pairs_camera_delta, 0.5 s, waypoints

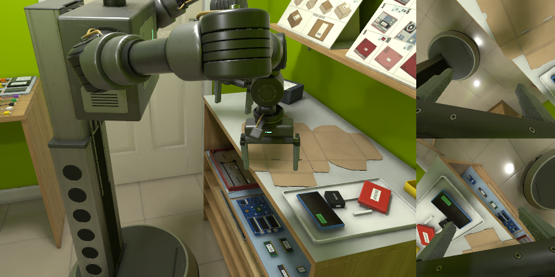R 157 65 855, 12 86 49, -97 0 25, 110. L 76 -106 1055, -2 87 49, 73 34 -59, 110. Base. Camera 633, 1 -87 -49

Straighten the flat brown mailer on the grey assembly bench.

R: position x=-1 y=+0 z=+0 rotation rx=+0.0 ry=+0.0 rz=-0.1 | L: position x=-1 y=+0 z=+0 rotation rx=+0.0 ry=+0.5 rz=+0.2 | base forward=+4 left=+0 turn_left=+12.1
